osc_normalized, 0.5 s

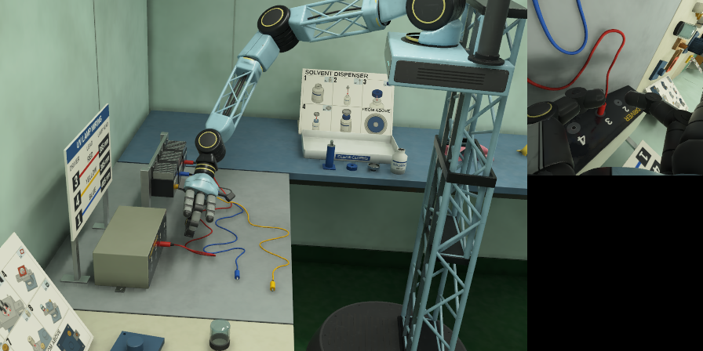R 661 359 70, 1 75 -66, -31 62 72, 25, tips 0 -25 158, 30 124 157, 0 23 160, -30 124 158. Camera 289 1747 898, 12 -91 -41, -99 -15 6

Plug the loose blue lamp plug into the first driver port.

[-0.452, 0.043, 0.234, -0.240, -0.332, 0.391, 0.66, 0.000, 0.000, 0.000, 0.000, 0.000, 0.000, 0.000, 0.000, 0.000, 0.000, 0.000, 0.000]
